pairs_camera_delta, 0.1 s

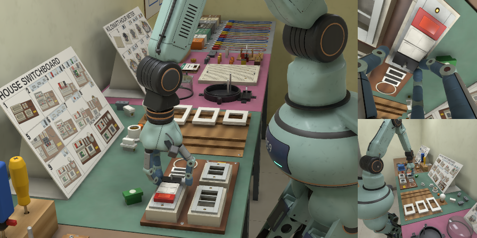R -39 135 1102, 1 90 43, -98 -8 17, 42, tips 0 -62 147, 9 6 146, -12 8 148. Base. Camera 611, -3 -92 -39

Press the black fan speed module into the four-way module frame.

position x=+0 y=+0 z=-1 rotation rx=+0.0 ry=+0.0 rz=-0.1 grip=+4 thumb thumb_x=+0 thumb_y=+0 thumb_z=+0 index index_x=+7 index_y=+0 index_z=+0 middle middle_x=+1 middle_y=-2 middle_z=-1 | base forward=+0 left=+0 turn_left=+0.0
